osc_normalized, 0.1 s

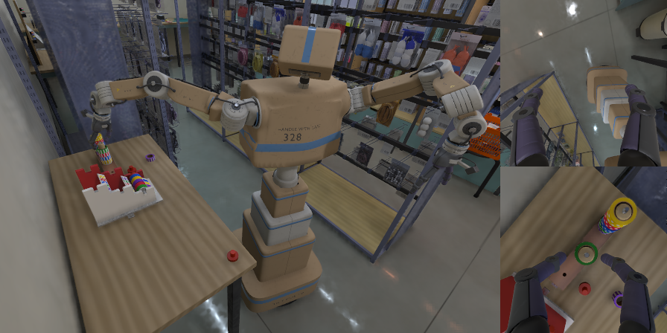R -307 -804 144, -21 -31 -93, -82 57 0, 54, tips 0 -36 146, 0 35 147. L 453 279 235, 0 0 -100, 0 -100 0, 126, tips 0 75 146, 0 -74 147. Base. Camera 830 -544 772, -74 31 -60, 35 93 5

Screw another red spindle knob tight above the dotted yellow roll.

[0.132, 0.035, 0.045, 0.015, -0.003, 0.027, 0.12, 0.000, 0.000, 0.000, 0.000, 0.000, 0.000, 0.000, 0.000, 0.000, 0.000, 0.000, 0.000, -1.00, 0.000, 0.000, 0.000, 0.000, 0.000, 0.000, 0.000, 0.000, 0.000]
